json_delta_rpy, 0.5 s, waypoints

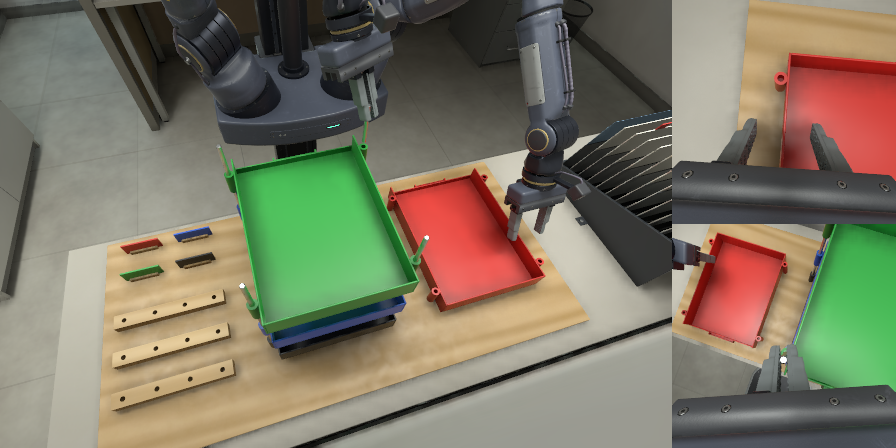R 420 48 342, 38 17 -91, 41 -91 0, 6. L 600 393 81, 42 0 -91, 0 -100 0, 60. Base. Camera 861 -147 749, -50 17 -85, 28 96 3

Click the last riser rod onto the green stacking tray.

{"right": {"position": {"x": -0.3, "y": -0.3, "z": -5.5}, "rotation": {"roll": 0.1, "pitch": -0.3, "yaw": 0.3}, "grip": 0.00}, "left": {"position": {"x": 0.0, "y": -0.3, "z": 0.2}, "rotation": {"roll": 0.1, "pitch": 0.0, "yaw": 0.0}}, "base": {"forward": 0.1, "left": 0.1, "turn_left": 0.0}}
